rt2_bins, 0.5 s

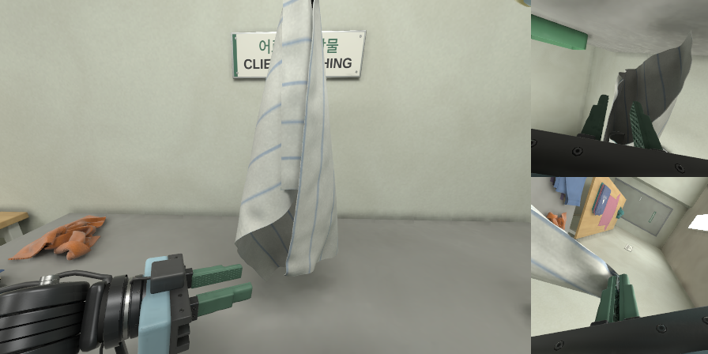R 561 -48 626, 8 98 -17, -63 18 75, 3. L 479 57 188, 48 -86 -17, 87 49 0, 31. Base. Head 3 17. Camera 246 5 424, 95 5 -30, 5 -100 0

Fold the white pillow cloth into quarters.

0 128 128 128 128 128 128 252 145 105 118 128 128 111 184 128 128 128 128 128
